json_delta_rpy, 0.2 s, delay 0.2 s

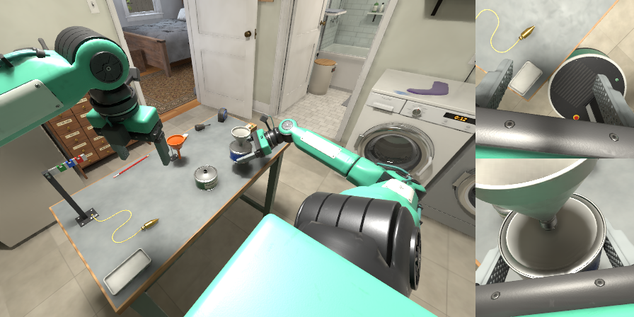R 490 -556 89, 65 63 -43, 70 -71 1, 89. L 479 -205 308, 9 -11 -99, -87 -50 -2, 88. Camera 107 -70 597, 47 -59 -66, -78 -63 0

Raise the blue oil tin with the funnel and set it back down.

{"right": {"position": {"x": 0.0, "y": -0.6, "z": -19.7}, "grip": 0.72}}
